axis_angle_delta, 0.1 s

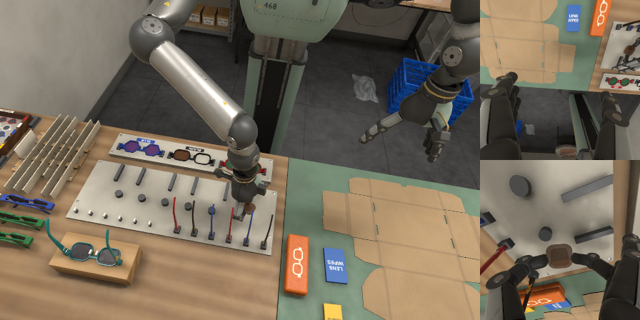R 556 -23 38, 4 13 -99, -96 27 0, 32, tips 0 -27 129, 23 96 135, 0 24 130, -23 95 135. L 486 292 326, 0 0 -100, 0 -100 0, 126, tips 0 76 145, 23 -74 147, 0 -74 147, -23 -74 147. Base. Camera 991 -34 815, -61 -4 -79, -16 98 8

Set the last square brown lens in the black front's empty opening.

right position: -3.3 -3.4 0.2; rotation: -0.02 0.03 1.00 3.5; gripper: 2.9; thumb: 0.0 0.2 -0.1; index: 0.0 -0.4 0.3; middle: 0.0 -0.2 -0.1; ring: 0.0 0.1 -0.1
left position: 0.0 0.0 0.0; rotation: 0.87 -0.49 0.07 0.1
base: 0.0 0.0 0.0
